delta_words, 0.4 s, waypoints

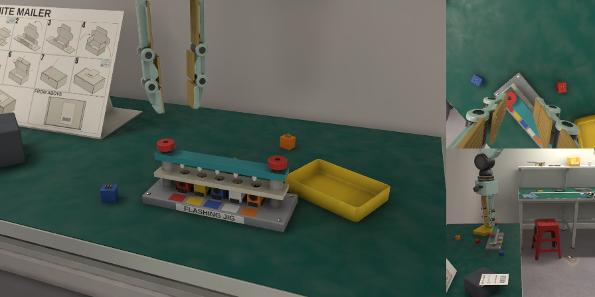R -80 238 726, 0 100 0, 93 0 36, 47. Camera 416, 0 42 91, 100 1 0

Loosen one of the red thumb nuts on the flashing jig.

R left 13 up 3 near 6 cw 34 open 1
